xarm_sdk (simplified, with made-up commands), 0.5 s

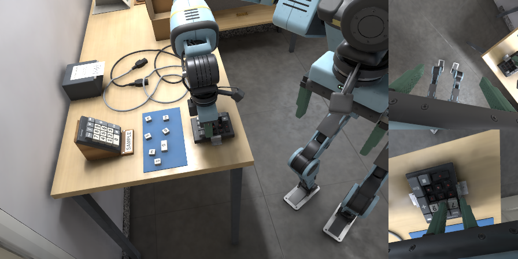R 456 -290 42, 0 0 -100, 58 82 0, 26. L 432 13 271, 0 0 -100, 0 -100 0, 110. Base. Camera 787 105 663, -37 -52 -77, -73 68 -10
right.set_servo_cartesian([455.9, -289.6, 41.8, -179.9, 0.0, 144.7])
right.set_gripper_position(204)
left.set_servo_cartesian([432.0, 12.6, 270.6, -180.0, 0.0, 0.0])
left.set_gripper_position(850)
base.move(0.0, 0.0, 0.0)

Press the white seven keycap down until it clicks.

right.set_servo_cartesian([464.3, -276.4, 39.7, -180.0, 0.0, 144.7])
left.set_servo_cartesian([432.0, 12.7, 270.6, -180.0, 0.0, 0.0])
base.move(-0.1, -0.1, 0.0)
